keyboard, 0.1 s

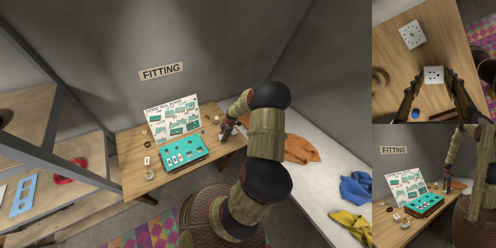R 299 871 521, 0 100 0, 7 0 -100, 55. Base. Camera 908, 0 80 60, 100 0 0

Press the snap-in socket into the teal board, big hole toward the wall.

> a2 r8 s1 e1 x14
